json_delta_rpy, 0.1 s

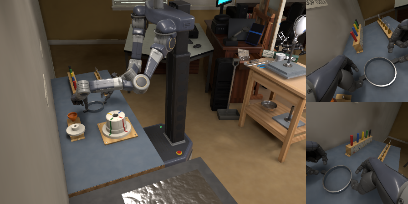R 449 104 49, 54 13 -83, 35 -93 7, 15, tips 15 26 124, 15 68 125, 6 43 74, -10 40 66, -22 39 59. L 584 159 50, -14 -14 -98, -37 92 -8, 15, tips 15 -25 125, 15 -68 125, 7 -43 74, -10 -41 66, -21 -39 60. Base. Camera 683 1518 885, -32 -79 -53, -93 38 -1

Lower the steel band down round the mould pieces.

{"right": {"position": {"x": -0.2, "y": 0.1, "z": -3.0}}, "left": {"position": {"x": -0.2, "y": -0.4, "z": -3.1}}}
